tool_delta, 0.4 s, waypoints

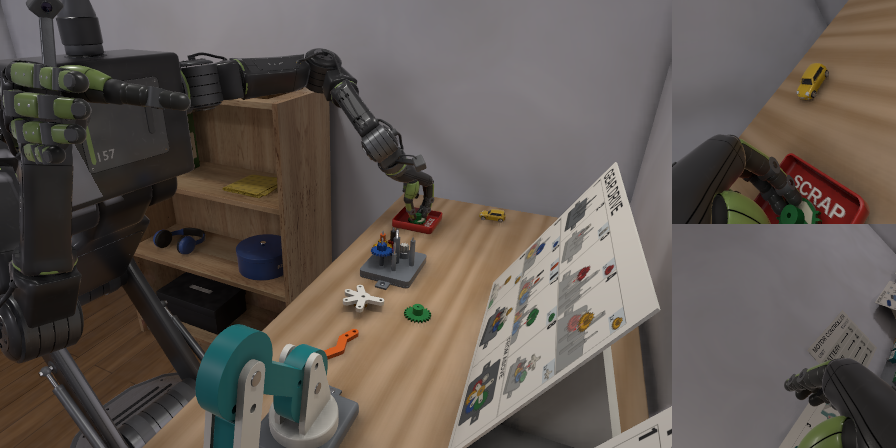R -160 63 367, 96 2 -28, -26 -23 -94, 96, tips 15 -12 123, 21 106 124, 4 106 125, -13 107 122, -28 104 102. L 196 462 1033, 6 100 1, -80 5 -59, 14, tips 15 -31 124, 24 -59 126, 7 -60 125, -10 -43 56, -22 -42 51. Base. Camera 491, 0 43 90, 100 1 0

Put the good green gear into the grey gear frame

R500500500500500500500 L506501429502502505517t500507500i500489499m500490500r500503508l501504505 B500500500
